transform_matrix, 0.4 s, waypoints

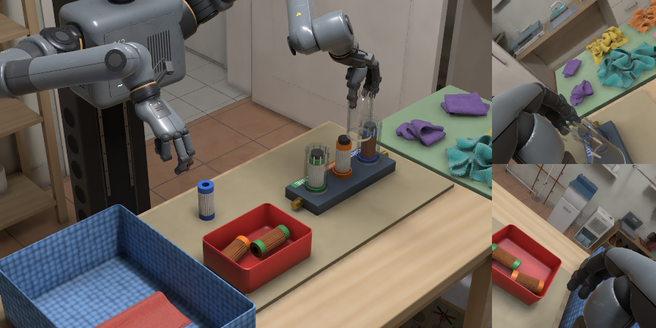R 537 -206 1078, 0 0 -100, 100 0 0, 48, tips 17 14 123, 26 79 125, 6 79 125, -13 40 67. L 634 258 1102, 1 0 -100, 19 -98 1, 50, tips 17 -13 124, 26 -79 125, 6 -79 125, -13 -42 57. Base. Camera 1738 -1019 1990, -64 54 -54, 65 76 -1
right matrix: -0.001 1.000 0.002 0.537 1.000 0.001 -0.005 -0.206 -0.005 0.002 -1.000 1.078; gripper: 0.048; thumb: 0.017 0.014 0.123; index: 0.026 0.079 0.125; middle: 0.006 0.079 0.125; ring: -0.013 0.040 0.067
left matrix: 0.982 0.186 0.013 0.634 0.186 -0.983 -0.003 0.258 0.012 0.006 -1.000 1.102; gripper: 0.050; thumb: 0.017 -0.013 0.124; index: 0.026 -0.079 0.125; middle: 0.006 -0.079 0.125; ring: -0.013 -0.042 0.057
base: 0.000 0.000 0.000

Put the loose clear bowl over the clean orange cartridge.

right matrix: -0.001 1.000 0.002 0.537 1.000 0.001 -0.004 -0.206 -0.004 0.002 -1.000 1.078; index: 0.027 0.079 0.125; ring: -0.013 0.040 0.065
left matrix: 0.871 0.491 -0.001 0.596 0.491 -0.871 0.002 0.255 -0.001 -0.002 -1.000 1.057; gripper: 0.035; thumb: 0.019 -0.041 0.119; index: 0.026 -0.066 0.123; middle: 0.006 -0.064 0.121; ring: -0.013 -0.042 0.056
